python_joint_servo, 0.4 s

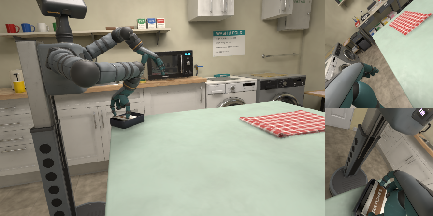R joints 68 66 -76 121 114 -83 -76, 269 -171 908, -1 -6 -100, -63 78 -4, 45, tips 15 6 122, 16 88 119, 6 45 63, -10 43 56, -22 42 51. L joints 119 14 -97 103 -100 83 -90, 439 -40 1070, 0 0 -100, -100 0 0, 96, tips 15 12 123, 21 -106 124, 4 -106 125, -13 -107 122, -28 -104 102. Torso joints 716. Camera 275 -1057 1149, 19 95 -24, 98 -21 -6
right.servo_j([1.195, 1.160, -1.333, 2.119, 1.984, -1.440, -1.333])
right.gripper.move(0.045)
right.move_thumb(0.015, 0.006, 0.122)
right.move_index(0.016, 0.088, 0.119)
right.move_middle(0.006, 0.045, 0.063)
right.move_ring(-0.010, 0.043, 0.056)
right.move_little(-0.022, 0.042, 0.051)
left.servo_j([2.069, 0.236, -1.693, 1.793, -1.748, 1.452, -1.564])
left.gripper.move(0.096)
left.move_thumb(0.015, 0.012, 0.123)
left.move_index(0.021, -0.106, 0.124)
left.move_middle(0.004, -0.106, 0.125)
left.move_ring(-0.013, -0.107, 0.122)
left.move_little(-0.028, -0.104, 0.102)
torso.move(0.716)

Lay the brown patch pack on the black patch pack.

right.servo_j([1.199, 1.152, -1.332, 2.114, 1.990, -1.450, -1.324])
right.gripper.move(0.044)
right.move_thumb(0.016, 0.005, 0.123)
right.move_index(0.016, 0.089, 0.120)
right.move_middle(0.006, 0.044, 0.063)
right.move_ring(-0.011, 0.043, 0.055)
right.move_little(-0.022, 0.042, 0.050)
